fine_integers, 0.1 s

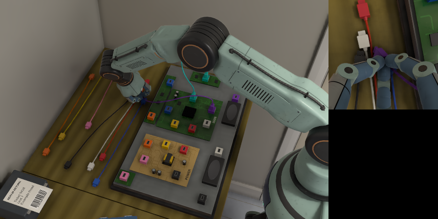R 576 -220 853, -15 -42 -89, -76 62 -17, 1, tips 0 -7 148, 10 6 147, -6 5 148. Base. Camera 187 667 1907, 21 -61 -76, -95 -33 0
57616,-21999,85317,11476,-25342,4737,113,0,-653,14796,985,567,14724,-627,462,14845,0,0,0

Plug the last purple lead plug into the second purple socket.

57617,-21998,85669,11475,-25342,4735,44,0,-54,14647,441,273,14675,-55,41,14639,-2,-10,0
